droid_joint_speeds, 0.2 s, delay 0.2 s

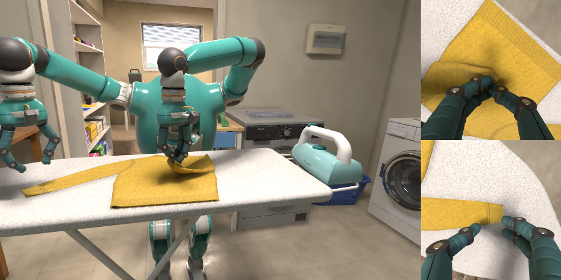R joints -30 133 59 82 -62 85 -106, 521 -382 956, -1 1 -100, 61 -79 -1, 33, tips 0 -26 146, 12 25 147, -12 25 147. L joints 146 31 -105 73 -53 78 5, 528 -53 950, 0 0 -100, 53 -85 0, 0, tips 0 3 145, 12 -6 147, -12 -4 146. Torso joints 368. Camera 1115 -94 1165, -94 22 -28, 22 98 2

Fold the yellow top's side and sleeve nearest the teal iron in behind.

[0.00, 0.00, 0.00, 0.00, 0.00, 0.00, 0.00, 0.73, 0.000, 0.000, 0.000, 0.000, 0.000, 0.000, 0.000, 0.000, 0.000, -0.06, -0.13, -0.02, -0.08, -0.01, -0.07, 0.14, 1.00, 0.000, 0.000, 0.000, 0.000, 0.000, 0.000, 0.000, 0.000, 0.000, 0.000]
